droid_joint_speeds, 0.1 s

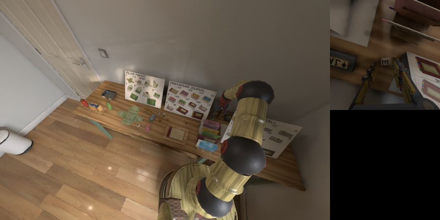R joints 25 32 32 74 0 41 -28, 620 -268 59, 0 0 -100, -5 100 0, 45. Torso joints 265. Base. Camera 53 188 928, 58 1 -81, 1 -100 0

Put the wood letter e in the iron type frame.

[0.00, 0.10, 0.03, -0.05, 0.00, -0.08, 0.00, 0.66, 0.000, 0.000, 0.000, 0.00]
